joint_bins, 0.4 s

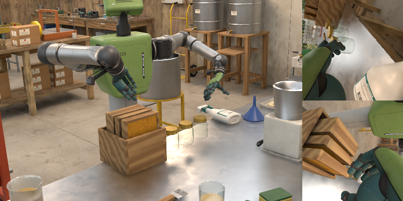R joints 113 46 -110 69 -32 104 24, 542 -254 1177, 21 54 -81, -97 19 -13, 33, tips 15 23 124, 21 71 126, 4 71 126, -12 72 122, -28 74 109. L joints 91 128 -110 126 126 -52 -118, 258 435 966, 50 2 -87, -10 99 -3, 96, tips 15 36 106, 21 -130 107, 4 -130 109, -13 -131 105, -30 -123 86. Camera 1857 -992 1626, -81 51 -30, 54 84 -4

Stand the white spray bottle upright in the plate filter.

128 128 128 128 128 128 128 89 128 128 128 128 128 128 128 128 128 128 128 128 128 128 128 129 133 122 124 128 122 110 255 128 128 128 128 128 128 128 128 128 128 128 128 128 128 128
